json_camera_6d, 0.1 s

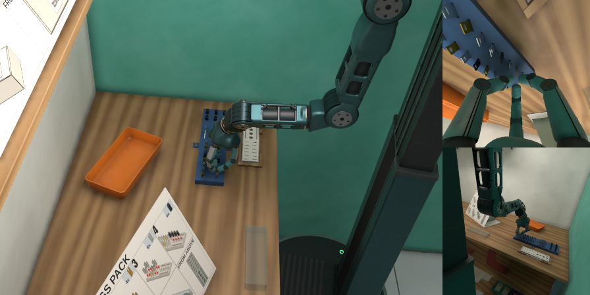R -16 57 1707, -23 81 54, 31 59 -75, 10, tips 0 -13 152, 11 7 153, -11 7 153. Base. Camera 1292, 6 -71 -70
{"arm": {"position": [-0.016, 0.057, 1.707], "rotation": [0.921, 0.006, 0.390, 0.312, 0.586, -0.748], "gripper": 0.010, "thumb": [0.000, -0.013, 0.152], "index": [0.011, 0.007, 0.153], "middle": [-0.011, 0.007, 0.153]}, "base": [0.000, 0.000, 0.000]}

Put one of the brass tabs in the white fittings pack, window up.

{"arm": {"position": [-0.016, 0.062, 1.713], "rotation": [0.921, 0.008, 0.389, 0.311, 0.586, -0.748], "gripper": 0.010, "thumb": [0.000, -0.013, 0.153], "index": [0.012, 0.007, 0.152], "middle": [-0.012, 0.007, 0.153]}, "base": [0.000, 0.000, 0.000]}
